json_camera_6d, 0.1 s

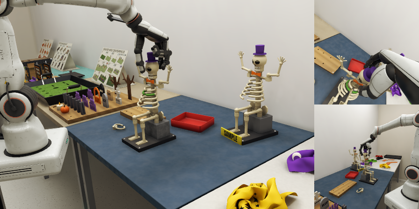R -21 -156 1237, 6 95 29, 81 -22 55, 71, tips 21 20 177, 33 113 178, 9 113 178, -14 57 94, -30 55 85. Camera 542, -7 -95 -30
{"arm": {"position": [-0.021, -0.156, 1.237], "rotation": [-0.586, -0.203, 0.784, 0.808, -0.222, 0.546], "gripper": 0.071, "thumb": [0.021, 0.020, 0.177], "index": [0.033, 0.113, 0.178], "middle": [0.009, 0.113, 0.178], "ring": [-0.014, 0.057, 0.094], "little": [-0.030, 0.055, 0.085]}}

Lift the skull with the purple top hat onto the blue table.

{"arm": {"position": [-0.021, -0.156, 1.237], "rotation": [-0.586, -0.202, 0.785, 0.808, -0.222, 0.546], "gripper": 0.052, "thumb": [0.021, 0.033, 0.177], "index": [0.033, 0.101, 0.178], "middle": [0.009, 0.101, 0.178], "ring": [-0.014, 0.057, 0.094], "little": [-0.030, 0.055, 0.085]}}
